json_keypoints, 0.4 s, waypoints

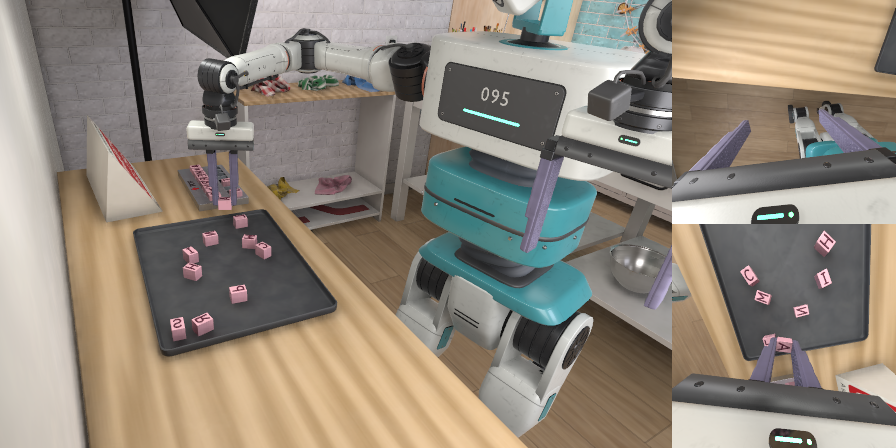R 367 -461 80, 1 0 -100, 83 -56 0, 27. L 290 241 255, 0 0 -100, 4 -100 0, 128. Base. Camera 810 375 530, -60 -64 -48, -75 66 6
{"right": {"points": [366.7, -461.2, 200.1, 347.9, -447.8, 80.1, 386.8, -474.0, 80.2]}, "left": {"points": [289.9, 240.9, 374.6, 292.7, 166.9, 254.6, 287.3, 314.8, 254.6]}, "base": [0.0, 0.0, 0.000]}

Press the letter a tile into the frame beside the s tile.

{"right": {"points": [287.9, -575.9, 195.5, 278.4, -573.4, 75.5, 297.5, -579.2, 75.5]}, "left": {"points": [289.8, 240.8, 374.6, 292.7, 167.0, 254.5, 287.3, 314.9, 254.7]}}
